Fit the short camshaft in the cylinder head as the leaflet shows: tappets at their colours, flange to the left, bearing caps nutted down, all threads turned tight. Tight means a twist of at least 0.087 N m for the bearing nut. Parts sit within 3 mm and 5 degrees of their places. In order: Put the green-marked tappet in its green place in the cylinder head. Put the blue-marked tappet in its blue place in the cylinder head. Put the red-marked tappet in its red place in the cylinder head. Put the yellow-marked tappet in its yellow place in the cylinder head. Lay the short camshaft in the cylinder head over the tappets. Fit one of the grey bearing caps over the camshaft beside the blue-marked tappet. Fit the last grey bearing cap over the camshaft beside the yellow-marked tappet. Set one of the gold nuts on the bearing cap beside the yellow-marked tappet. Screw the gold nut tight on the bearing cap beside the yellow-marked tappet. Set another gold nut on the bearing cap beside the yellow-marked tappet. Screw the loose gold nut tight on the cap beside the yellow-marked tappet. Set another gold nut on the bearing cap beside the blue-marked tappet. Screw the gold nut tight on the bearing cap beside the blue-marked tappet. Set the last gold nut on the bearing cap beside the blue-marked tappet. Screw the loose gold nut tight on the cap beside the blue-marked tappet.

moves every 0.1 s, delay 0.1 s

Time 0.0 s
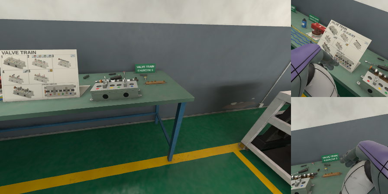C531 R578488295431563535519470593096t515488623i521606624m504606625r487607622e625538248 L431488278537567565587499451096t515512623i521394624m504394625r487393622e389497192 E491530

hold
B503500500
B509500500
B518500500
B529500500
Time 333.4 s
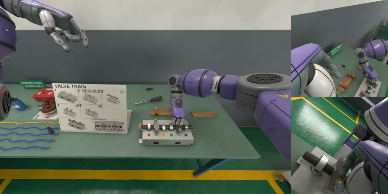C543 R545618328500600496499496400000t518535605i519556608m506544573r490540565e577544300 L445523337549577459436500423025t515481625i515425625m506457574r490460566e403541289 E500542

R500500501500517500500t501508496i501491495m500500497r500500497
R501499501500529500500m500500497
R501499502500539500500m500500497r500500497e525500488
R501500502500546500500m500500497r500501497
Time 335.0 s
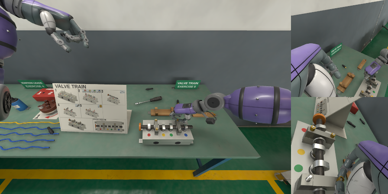C543 R546618330496600502413496550000t517536606i519556608m506545563r490542556e613535272 L445524337549577459436500423025t515481625i515425625m506457574r490460566e403541289 E500542

R500500498500523500500
R500500499500525500500
R501500499500526500500
R501500499500529500500
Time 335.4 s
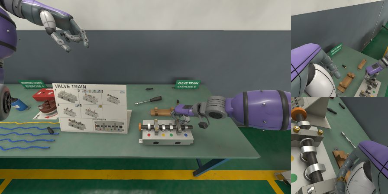C543 R546618329497600503433496574000t517536606i519555608m506545563r490542556e615535269 L445524337549577459436500423025t515481625i515425625m506457574r490460566e403541289 E500542

R501500499500537500500
R501500499500546500500e491520511
R500500499501550500500
R500499499501551499500
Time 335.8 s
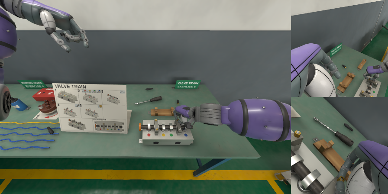C543 R546618329499600504477496597000t517536606i519555608m506545563r490542556e614544269 L445523337549577459436500423025t515481625i515425625m506457574r490460566e403541289 E500542

R500499499500552499500e468519534
R499500499500552499500
R499500499500550499500t503508496m500500499r500501500
R499499499499546499500e464518525
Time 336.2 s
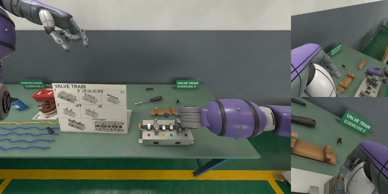C543 R546618328501600505546495589000t517535606i519555607m506545563r490542556e603551281 L445523337548577459436500423025t515481625i515425625m506457574r490460566e403541289 E500542

R499499499499537499500
R499500499499526499500e478505514
R499500499499515499500
hold
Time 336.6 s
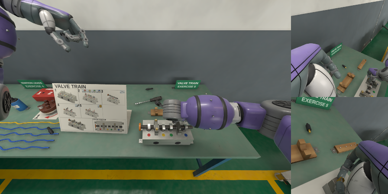C543 R546618328503600504582495556000t518535606i519555607m506545563r490543556e592557288 L445523337548577459436500423025t515481625i515425625m506457574r490460566e403541289 E500542

hold
Ri501492496
R499500500499498500500t501504498i500496498
R499500500499495500500t499500500i501500500
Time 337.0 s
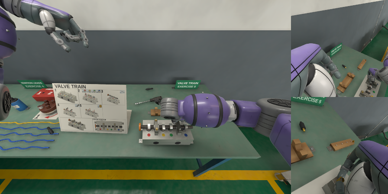C543 R546618328504600503587495549000t518535606i519555608m506545563r490543556e591557289 L445523337549577459436500423025t515481625i515425625m506457574r490460566e403541289 E500542

R499499500500488500500t500499500i501501500
R500499500500480500500t500498500i500501499
R501500501500469500500t501497501i500501499e522485488
R501500501500459500500t500496500i499502499
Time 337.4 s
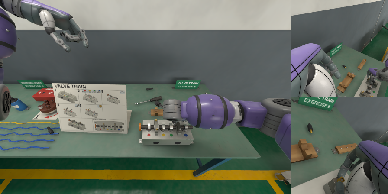C543 R546618328504600503578495562002t517534606i519557608m506545563r490543556e594555287 L445523337549577459436500423025t515481625i515425625m506457574r490460566e403541289 E500542

R501500500500453500500t500495500i499507500m500499505r500498504
R501500500500451500500t500498500m500498507r500497506
R500500501500450500500m500498508r500497507e532481468
R500500501500450500500m500500506r500499506
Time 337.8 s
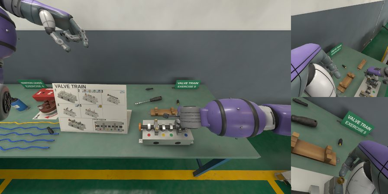C543 R546618329502600505528495596009t518529606i518563608m506543567r490541559e607548278 L445523337549577459436500423025t515481625i515425625m506457574r490460566e403541289 E500542

R500500501499450501500m500501504
R501500501499451501500m500501503e513479484
R500499501500461501500r500500501
R500499502500471501500r500500501
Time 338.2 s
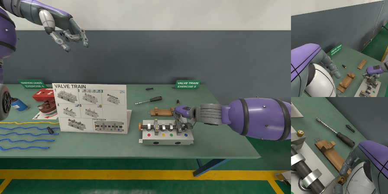C543 R546618328499600504458496591009t518530606i518564608m506543573r490540565e615540268 L445523337549577459436500423025t515481625i515425625m506457574r490460566e403541289 E500542

R500500501500476501500
R500500501500477501500
R500500501500478500500e491481513
R501500502500480500500e494495508
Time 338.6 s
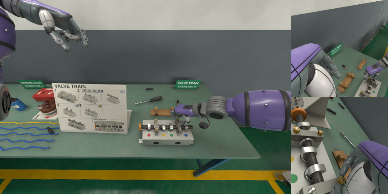C543 R545618328497600503427495569009t518530607i518565608m506544574r490540566e614532270 L445523337549577459436500423025t515481625i515425625m506457574r490460566e403541289 E500542

R500500501500480500500
R499500500500480500500e502521497
R499500499500479500500
R499500500500473500500e496526503
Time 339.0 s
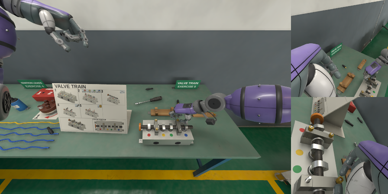C543 R545618329496600502411496546009t518530607i518565608m506544574r490540566e613534272 L445523337549577459436500423025t515481625i515425625m506457574r490460566e403541289 E500542

R499500500500461500500
R499501500499452500500
R498500500500450501500
R497499500500449500500e466507534
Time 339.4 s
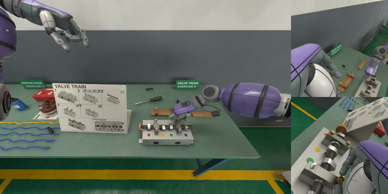C543 R545618329496600500400496498009t518530607i518565608m506544574r490540566e609544277 L445523337549577459436500423025t515481625i515425625m506457574r490460566e403541289 E500542

R498500499500449500500
R499500499500450499500e460501532
R500501499500449499500
R500500500501451499500e461495525
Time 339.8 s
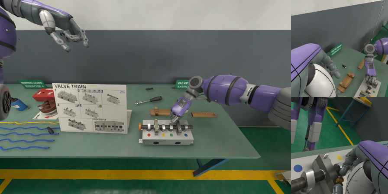C543 R544618329496600497426494433009t518530607i518565608m506544574r490540566e594547290 L445523337548577459436500423025t515481625i515425625m506457574r490460566e403541289 E500542

R500501499500452499500
R501500499501458499500e470493516
R501501499501469498500
R501500500501481499500
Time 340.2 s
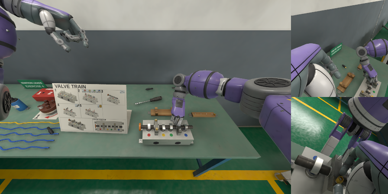C543 R544618328497600495476494403009t518530607i518565608m506544574r490540566e580545298 L445523337548577459436500423025t515481625i515425625m506457574r490460566e403541289 E500542

R501501500500491499500
hold
hold
Rt500501500i500499500
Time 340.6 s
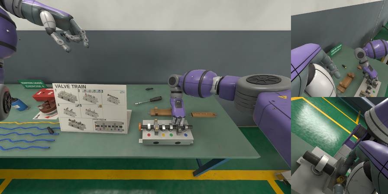C543 R545618328500600495500495400009t518530607i518565608m506544574r490540566e577545300 L445524337549577459436500423025t515481625i515425625m506457574r490460566e403541289 E500542

Rt500505500i500495500
hold
Ri501495500
Ri501495500
Rt500501500i501495500
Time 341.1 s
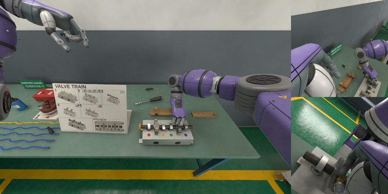C543 R545618328500600495499495400002t518534607i518560608m506544574r490540566e577545300 L445523337549577459436500423025t515481625i515425625m506457574r490460566e403541289 E500542

Rt500502500i500499500
Rt500499499i500499499
Rt500502498i500496498m500500499r500500499
Rt500505496i501492496m500500497r500500497
Rt501508496i502490495
R500500501500506500500m500500497r500500497
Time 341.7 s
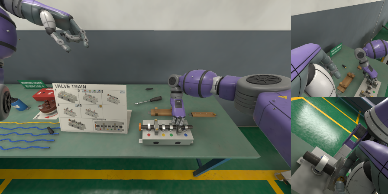C543 R545618328500600496499496400000t518535605i518557608m507544573r490540565e577545300 L445523337549577459436500423025t515481625i515425625m506457574r490460566e403541289 E500542

R500500501500515500500t501508497i502491495m500500497r500500497
R500500501500527500500i501491495m500500497
R500500501500537500500m500500497r500500497e524501489
R501500502500545500500m500500497r500501497
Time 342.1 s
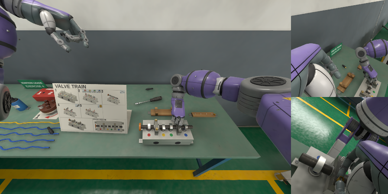C543 R545618328499600496480496402000t517536606i520556608m507544569r490540561e581546298 L445523337549577459436500423025t515481625i515425625m506457574r490460566e403541289 E500542

R501499502500549500500
R501499502500551501500m500500497r500501498e541497473
R501500501500551501500
R501500501500551500500t501508496m500501498r500501498
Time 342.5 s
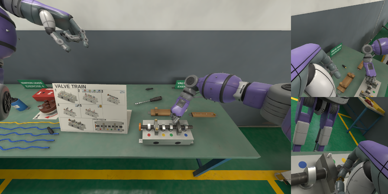C543 R545618329497600497424496435000t517536606i519556608m507544566r490541558e595545290 L445523337549577459436500423025t515481625i515425625m506457574r490460566e403541289 E500542

R502500501500551500500e537492466
R502500501501550501500
R502500500501549500500
R502499500501544500500e518482478
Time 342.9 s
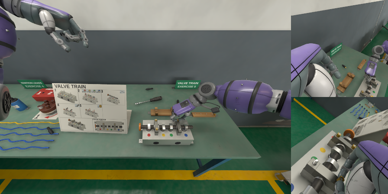C543 R545618329496600500400496500000t517536606i519556608m507545564r490542556e609542277 L445523337549577459436500423025t515481625i515425625m506457574r490460566e403541289 E500542

R501500500500534501500
R501500500500526501500
R501500499500523500500
R501500499500523500500
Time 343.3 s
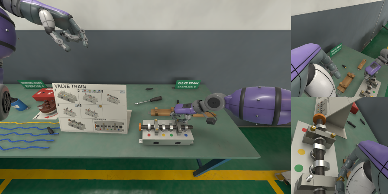C543 R546618329496600502413496550000t517536606i519556608m507545564r490542556e614536271 L445523337549577459436500423025t515481625i515425625m506457574r490460566e403541289 E500542

R500500499500525500500
R500500499500526500500
R501500500500527500500
R501500500500531500500
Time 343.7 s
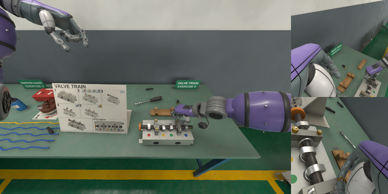C543 R546618329497600503435496576000t517536606i519556608m507545564r490542556e615537268 L445523337549577459436500423025t515481625i515425625m506457574r490460566e403541289 E500542

R501500499500541499500
R501500499501548499500
R500500499501551500500e481519523
R500500499501552500500
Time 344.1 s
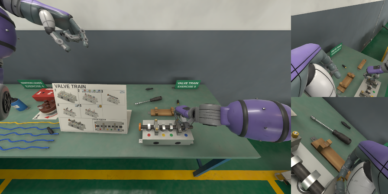C543 R546618329499600504473496596000t517536606i519556608m507545564r490542556e614545269 L445523337549577459436500423025t515481625i515425625m506457574r490460566e403541289 E500542

R500500499500551499500
R500500499499551499500e463520534
R499499499499549499500
R499499499499544498500
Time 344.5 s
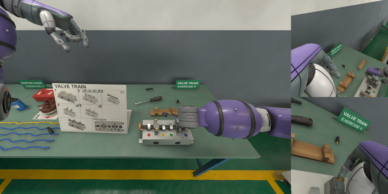C543 R546618329501600505543495590000t517536606i519555608m507545564r490542556e603553281 L445523337548577459436500423025t515481625i515425625m506457574r490460566e403541289 E500542

R499499499499535498500e472512517
R499500499499523499500e482503512
hold
hold
